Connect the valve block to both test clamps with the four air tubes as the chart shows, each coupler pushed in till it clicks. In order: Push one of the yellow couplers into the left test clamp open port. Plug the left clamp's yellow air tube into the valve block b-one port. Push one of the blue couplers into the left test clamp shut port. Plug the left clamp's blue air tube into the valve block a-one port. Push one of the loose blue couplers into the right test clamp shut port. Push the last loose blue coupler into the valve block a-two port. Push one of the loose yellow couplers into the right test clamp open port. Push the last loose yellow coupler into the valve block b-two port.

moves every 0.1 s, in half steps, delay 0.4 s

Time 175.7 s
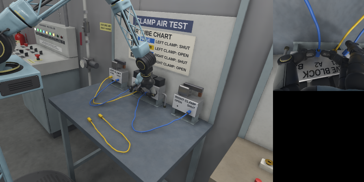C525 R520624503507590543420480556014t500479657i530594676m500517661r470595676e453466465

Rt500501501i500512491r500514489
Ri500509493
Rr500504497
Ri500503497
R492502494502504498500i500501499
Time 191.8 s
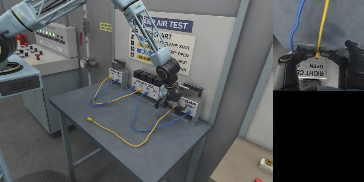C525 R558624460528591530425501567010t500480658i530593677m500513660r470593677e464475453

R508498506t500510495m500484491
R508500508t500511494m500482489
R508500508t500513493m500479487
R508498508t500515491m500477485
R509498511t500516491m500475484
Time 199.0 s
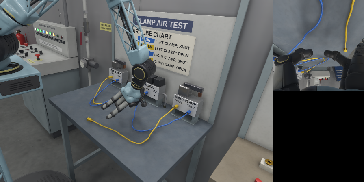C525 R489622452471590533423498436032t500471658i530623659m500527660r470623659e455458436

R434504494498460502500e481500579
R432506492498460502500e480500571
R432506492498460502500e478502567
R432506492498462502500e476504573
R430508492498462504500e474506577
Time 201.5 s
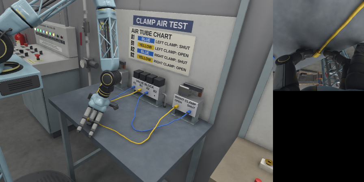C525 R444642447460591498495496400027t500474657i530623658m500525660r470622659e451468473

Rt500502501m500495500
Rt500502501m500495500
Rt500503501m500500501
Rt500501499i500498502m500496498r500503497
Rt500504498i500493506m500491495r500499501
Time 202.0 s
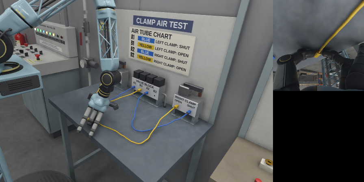C525 R444642447460592498495496400018t500478657i530625657m500518660r470621661e451468472

Rt500506496m500486492r500495504
Rt500506497i500492506m500489494r500493506
Rt500508497i500492506m500489495r500492506
Rr500493505
Rt500509497i500492506r500495503
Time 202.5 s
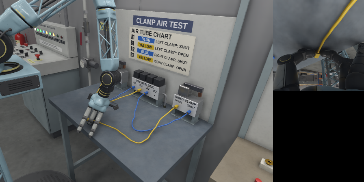C525 R444642447460592498495496400011t500479656i530622659m500514658r470619662e451468472

Rm500489496
hold
hold
hold
R500488502t500514493i500492506m500481489
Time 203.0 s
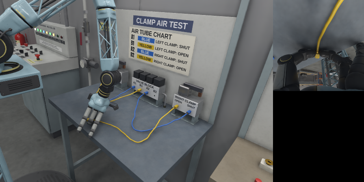C525 R444642447460592498495495400009t500480657i530619661m500513658r470605672e451468473

R502472504500502502500t500517491m500476485r500506496
R512454509500514502500i500492506m500475484
R522446509498526500500i500492505m500476485r500505497
R531448512498536500500t500513493i500492505m500479488r500504498
R533454516498538502500t500515492i500492505m500477486
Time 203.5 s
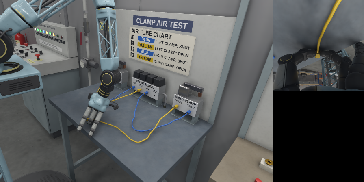C525 R444640447459591498494495400009t500481657i530614665m500513660r470603673e449466473

R537464518498540502500t500516491i500492505m500474483
R541472518498540502500t500517490i500492504m500473482
R545482521498540502500
R549488521498540502500r500499500e507502488
R551494523498540502500i500497501
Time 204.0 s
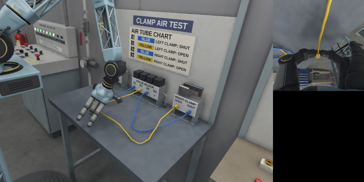C525 R452627451460591508465493407009t500482657i530603673m500514660r470607671e443458471

R553496523498540502500r500498501
R553500523498540502500r500495502
R553502523498540500500
R553502521498540500500r500495502
R553498523500540500500r500494503
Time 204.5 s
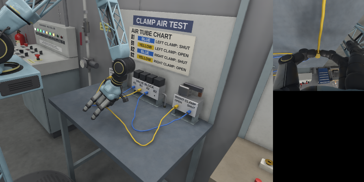C525 R465624457463591520434490426009t500482657i530595676m500514660r470606671e444459470

R553500525500540502500
R553500525498540502500
R553500525498540502500
R551500525500540500500
R553500523500540500500
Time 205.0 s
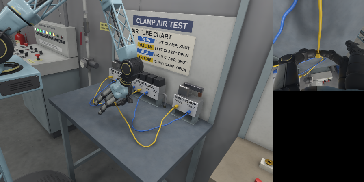C525 R479624463471591530412487454009t500482657i530595676m500514660r470597675e447462470

R553500521500540500500
R553500523500540502500
R551500525502540502500
R551500525502540502500
R553500525500540500500
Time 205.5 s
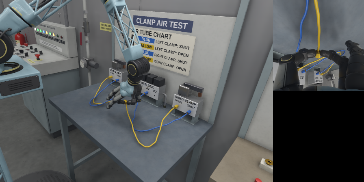C525 R493624469481591538402485488009t500482657i530595676m500514660r470596676e449465471

R553498525500540500500
R553500527500542502500
R554500529500542502500
R554502533500540502500
R554502537500536500500
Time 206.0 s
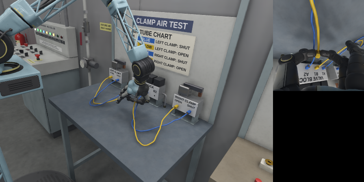C525 R507624476493590543404482523009t500482657i530595676m500514660r470596676e450467473

R548504535500532500500
R531502524502520498500
hold
hold
R498500500500500500500t500514493i500498501m500477486r500497501
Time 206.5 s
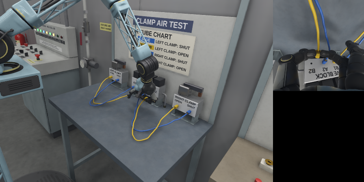C525 R521625484506590543419479554009t500482657i530595676m500514660r470596676e450471478

Rt500510495i500495502m500482490r500495502
R500500500t500508497m500486493
R502498500t500508496i500499501r500498500
R510500507500506500500i500502499r500501499
R517500515500512500500
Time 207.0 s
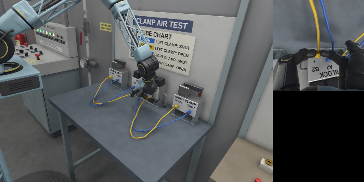C525 R522625485508590543420479557009t500481657i530593677m500514660r470593677e450471478

R521500519500514500500
R521498517500512500500
R519498513500504500500i500501500r500502500
R515500511500494500500
R514500509500490498500
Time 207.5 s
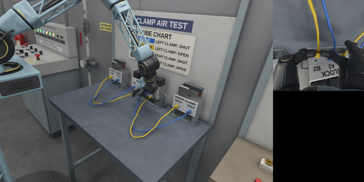C525 R526625488510590543424479562010t500481658i530593677m500514661r470592677e450472479

R512500507500490498500
R508498506
R508500508t500509495m500485491
R507500510t500511494m500482490
R507500510t500513493i500501500m500480488
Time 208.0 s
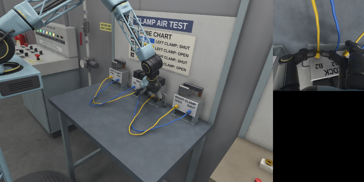C525 R529625490510590543422480560010t500481658i530594677m500514660r470595677e451474480

Rt500514492m500477486
Rt500515492m500475484
Rt500517490m500472481
Rm500472482
hold
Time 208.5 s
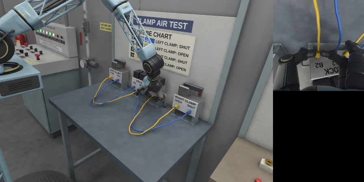C525 R530625491509590543422480559009t500482657i530595677m500514660r470594677e451475481

R502500504
R500500500t500513493m500478487
Rt500504498m500492496
Rt500499500m500499500
Rm500501500
Rt500499500
Rt500499500
Rt500497499m500502499
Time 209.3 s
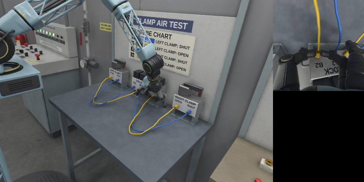C525 R530625491509590543422480559010t500481657i530595677m500515661r470595677e451475480

Rt500492501i500510495m500507499r500510495
Rt500491501i500517490m500510499r500517491
Rt500494501i500521487r500521487
Rt500498500i500519487m500503500r500519487
Rt500501500i500513490
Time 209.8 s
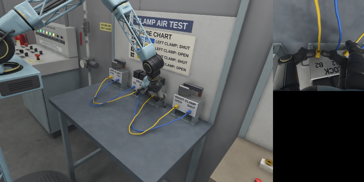C525 R530625491509590543422480559015t500479657i530595676m500517661r470595677e451475481

Ri500508493r500509493
Rm500499500
R498500498r500503497
R494502496i500502499
R488504491502502498500r500502498
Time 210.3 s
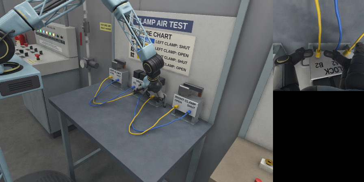C525 R530625491509590543422480559029t500473658i530621660m500525660r470621660e451475481

R485506487504504498500r500504497
R485506487504504498500
R490504491502502498500r500502498
hold
hold
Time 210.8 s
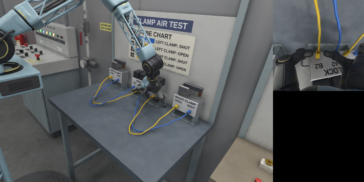C525 R529625490510589544422480559028t500473658i530625657m500525660r470622660e452474479

Rt500502500m500498500
Rt500505500m500495500
hold
Rt500504500m500495500
Rt500503500m500495500
Rt500503500m500495500
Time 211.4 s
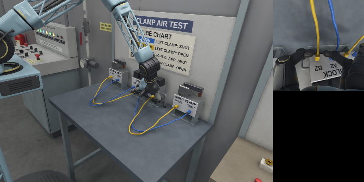C525 R527626489512589545423480560025t500475658i530625657m500523660r470625657e452473478

Rt500503500m500495500
Rt500504500m500495500
Rt500504500m500495500
Rt500504500m500495500
Rt500504499m500495500
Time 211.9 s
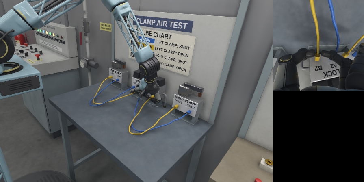C525 R527626489512589545423480560012t500480658i530625657m500516660r470625657e452473478

Rt500505499m500495500
Rt500505499m500495500
Rt500506499m500499499
Rt500506496i500497502m500491495r500497502
Rt500509494i500493506m500485491r500493506
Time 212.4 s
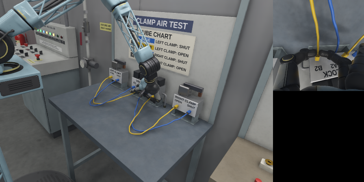C525 R527626488512589545423480560003t500483659i530625657m500510661r470625657e452473478

Rt500509494i500493506r500493506
Ri500492506r500492506
Ri500492506r500492506
R500498504t500509494i500492506m500485491r500492506
R500496506i500492505m500484491r500492505
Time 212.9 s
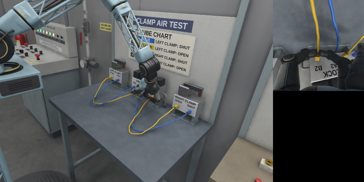C525 R527626488512589545423480560000t500486659i530620661m500509660r470619661e452473478

R500496508t500510493i500492505m500483489r500492505
R501496510t500512492i500492505m500480488r500492505
R503498510t500514491i500492505m500478486r500492505
R505498510t500515490i500492504m500476484r500492504
R507500510t500517489i500495502m500474482r500495502
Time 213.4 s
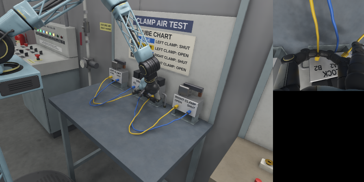C525 R527626489512589545423480560000t500486658i530607670m500509660r470607670e451473478

R509500513i500497501m500474481r500497501
R509498515i500496501r500496501
R509498515t500516490i500497501m500475483r500497501
Rt500514491i500499500m500478486r500499500
Rt500513492i500503499m500480487r500503499
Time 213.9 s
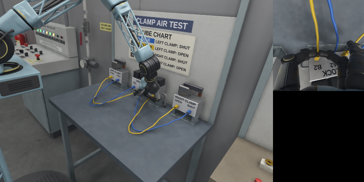C525 R528625490512589545423480561000t500486658i530598675m500508659r470598675e451473479

Ri500504498m500479487r500504498
Rm500478486
Rt500514491i500502499r500502499
R502498504m500477485
R496498500t500515490m500476484
Rt500514491i500499501m500477485r500499501
Rt500512492i500500501m500481488r500500501
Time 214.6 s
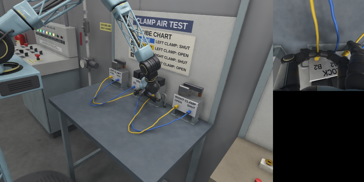C525 R528625490512589545423480561000t500486658i530599674m500508659r470598674e451473479

Rt500510494i500502499m500484491r500502499
Rt500508495i500505497m500488493r500505497
Rt500507496i500506497m500490494r500506497
Rt500503497i500509494m500496496r500510494
Rt500495499i500515490m500507499r500515490
Rt500490501i500516489m500515500r500516489
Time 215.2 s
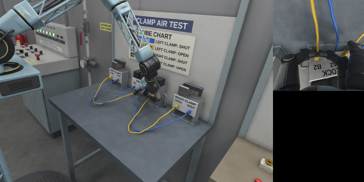C525 R528625490512589545423480560000t500486658i530600674m500507660r470600674e451473479

Rt500489501i500513490m500515500r500514489
Rt500491500i500509493m500511501r500509493
Rt500496500
Rt500499499i500505496m500501500
Ri500503497
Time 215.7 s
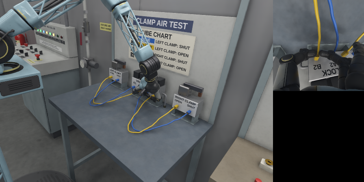C525 R528625491512589545423480560013t500480658i530619662m500516659r470618662e451473479

hold
hold
hold
hold
R502500502
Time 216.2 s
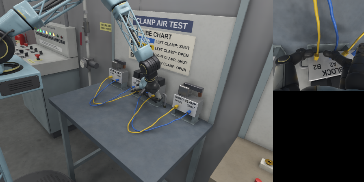C525 R527625490512589545423480560026t500474657i530624657m500524660r470625657e451473479

R500496500
R494480494
R483460483t500498500m500502500
R468446466498502496500t500494500m500505500
R455444451498502492500t500491500m500509500
R443446443497502490500t500489503m500511503
R439448438497500490500t500488508m500512508
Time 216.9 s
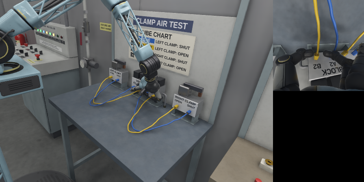C525 R527623490512589545423480560026t500474657i530625657m500524660r470625657e449470478

R437448438497500490500t500490509m500509509
R438448434497502490500m500505506
R438448434495502488500
R439448436495500488500t500498502
R439448438495500490500
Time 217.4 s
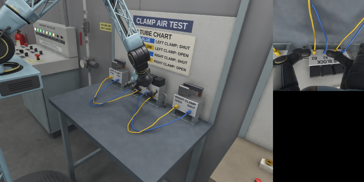C525 R514609477520588543422488562053t500462662i530625657m500538665r470625657e437452470

R443452441496502492500t500501499
R462470462498502494500
hold
R502502500
hold
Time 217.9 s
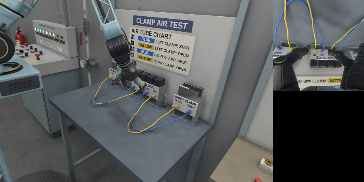C525 R498595460530587539422499563062t500456669i530625657m500541669r470625657e421435459

hold
hold
hold
hold
hold
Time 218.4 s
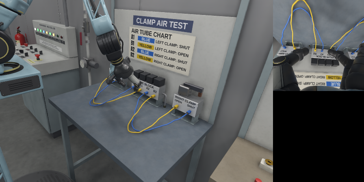C525 R495593457532586539423500563060t500458667i530625657m500541669r470625657e420434457

hold
hold
hold
hold
hold
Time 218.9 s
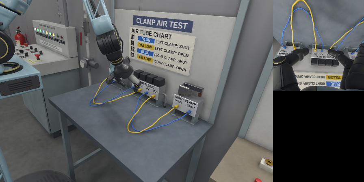C525 R495593457532587539423500563060t500458667i530625657m500541669r470625657e420434457

hold
hold
hold
hold
hold
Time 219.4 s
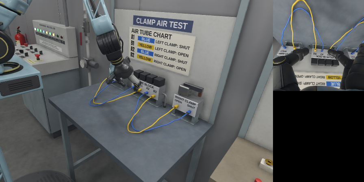C525 R495593457532587539423500563060t500458667i530625657m500541669r470625657e420434457

done
